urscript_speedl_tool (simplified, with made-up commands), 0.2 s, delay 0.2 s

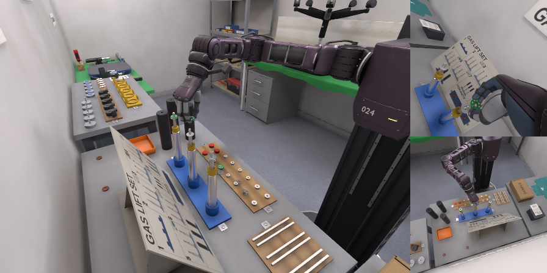R -49 286 546, 1 100 0, -61 0 -79, 17, tips 13 24 104, 20 53 105, 6 54 106, -8 35 49, -18 35 44. Base. Camera 561, -1 54 84, 100 2 0

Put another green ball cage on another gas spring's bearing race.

speedl(in_tool([0.000, 0.000, 0.000, 0.00, 0.00, 0.00]), a=5)
rq_move(247)
set_thumb([0.000, 0.000, 0.000])
set_index([0.000, 0.000, 0.000])
set_middle([0.000, 0.000, 0.000])
set_ring([0.000, 0.000, 0.000])
set_little([0.000, 0.000, 0.000])
set_base([0.000, 0.000, 0.00])
